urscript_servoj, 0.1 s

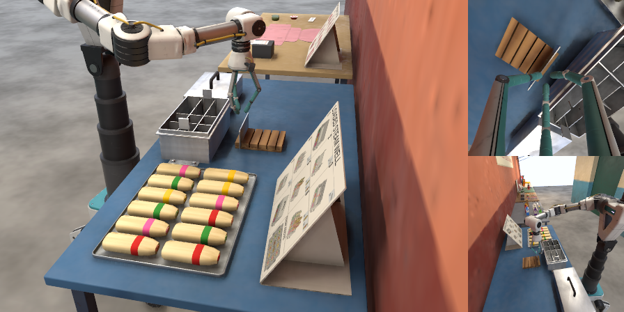R joints 71 24 -75 79 -109 93 37, 562 -32 122, -1 0 -100, -97 -26 1, 20, tips 0 -16 199, 15 8 199, -14 8 199. Torso joints 430. Base. Camera 1038 -1284 689, -33 81 -49, 93 37 -1
servoj([1.2377, 0.4189, -1.3044, 1.3716, -1.8971, 1.6307, 0.6434])
rq_move(225)
set_thumb([0.000, -0.016, 0.199])
set_index([0.015, 0.008, 0.199])
set_middle([-0.014, 0.008, 0.199])
set_torso([0.430])
set_base([0.000, 0.000, 0.0000])

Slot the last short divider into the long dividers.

servoj([1.2149, 0.3988, -1.3083, 1.3260, -1.9268, 1.6001, 0.7153])
set_middle([-0.015, 0.009, 0.200])
set_base([0.000, 0.000, -0.0001])
